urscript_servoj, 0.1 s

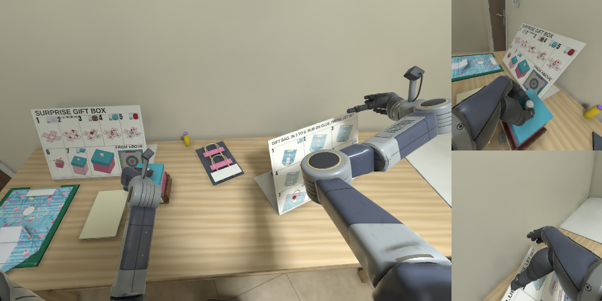R joints 1 73 68 64 -11 -67 4, 713 -425 1092, 62 54 -57, 65 -76 0, 96, tips 15 -12 123, 21 106 124, 4 106 125, -13 107 122, -28 104 102. L joints -19 3 22 103 -36 -59 98, 535 316 903, 71 -8 -70, -15 -99 -4, 7, tips 15 -31 124, 16 -60 125, 7 -45 62, -10 -42 56, -22 -42 51. Torso joints 610. Base. Camera 115 3 1471, 69 4 -73, 5 -100 0
servoj([0.0107, 1.2750, 1.1935, 1.1201, -0.1862, -1.1743, 0.0633]) # right
rq_move(0) # right
set_thumb([0.015, -0.012, 0.123]) # right
set_index([0.021, 0.106, 0.124]) # right
set_middle([0.004, 0.106, 0.125]) # right
set_ring([-0.013, 0.107, 0.122]) # right
set_little([-0.028, 0.104, 0.102]) # right
servoj([-0.3243, 0.0573, 0.3843, 1.8050, -0.6272, -1.0330, 1.7102]) # left
rq_move(238) # left
set_thumb([0.015, -0.031, 0.124]) # left
set_index([0.016, -0.060, 0.125]) # left
set_middle([0.007, -0.045, 0.062]) # left
set_ring([-0.010, -0.042, 0.056]) # left
set_little([-0.022, -0.042, 0.051]) # left
set_torso([0.610])
set_base([0.000, 0.000, 0.0000])

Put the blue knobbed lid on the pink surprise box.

servoj([0.0098, 1.2749, 1.1938, 1.1234, -0.1852, -1.1768, 0.0623]) # right
servoj([-0.3282, 0.0848, 0.3786, 1.7610, -0.6529, -1.0362, 1.7147]) # left
rq_move(255) # left
set_thumb([0.016, -0.046, 0.119]) # left
set_index([0.018, -0.046, 0.120]) # left
set_ring([-0.011, -0.042, 0.056]) # left
set_base([0.000, 0.000, 0.0001])
